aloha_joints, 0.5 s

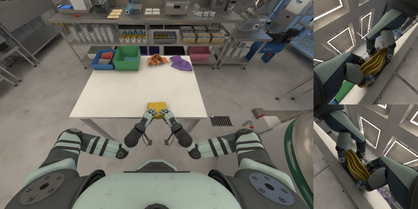R joints 50 40 61 122 -71 27 -150, 433 -36 829, 65 37 -66, 58 32 75, 29, tips 12 16 105, 18 59 106, 3 57 105, -10 56 102. L joints 49 38 62 122 -71 28 -151, 432 18 830, 65 -38 -66, -58 32 -75, 25, tips 13 -19 104, 17 -57 105, 4 -57 105, -10 -56 102. Torso joints 686. Base. Head 0 56. Camera 124 0 1407, 56 0 -83, 0 -100 0
[0.862, 0.655, 1.086, 2.121, -1.239, 0.496, -2.642, 0.31, 0.013, -0.019, 0.104, 0.017, -0.057, 0.105, 0.004, -0.057, 0.105, -0.010, -0.056, 0.102, 0.876, 0.706, 1.064, 2.133, -1.238, 0.470, -2.619, 0.36, 0.012, 0.016, 0.105, 0.018, 0.059, 0.106, 0.003, 0.057, 0.105, -0.010, 0.056, 0.102, 0.686, 0.000, 0.000, 0.000, 0.000, 0.978]

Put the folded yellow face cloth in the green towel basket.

[0.848, 0.657, 1.076, 2.114, -1.251, 0.477, -2.645, 0.00, 0.013, -0.027, 0.104, 0.017, -0.047, 0.106, 0.004, -0.048, 0.105, -0.010, -0.046, 0.102, 0.862, 0.708, 1.055, 2.128, -1.250, 0.453, -2.623, 0.12, 0.013, 0.026, 0.105, 0.018, 0.046, 0.106, 0.003, 0.047, 0.105, -0.010, 0.047, 0.102, 0.686, 0.000, 0.000, 0.000, 0.000, 0.978]
